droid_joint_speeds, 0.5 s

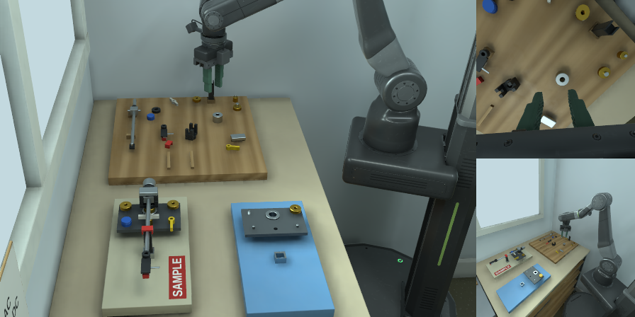R joints -16 35 82 0 63 41, 560 73 143, -1 0 -100, -42 -91 0, 34. Torso joints 462. Base. Camera 162 1512 888, 18 -81 -55, -97 -24 4

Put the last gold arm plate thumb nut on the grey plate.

[0.38, 0.31, -0.41, 0.01, 0.09, -0.23, 0.69, 0.000, 0.000, 0.000, 0.000]
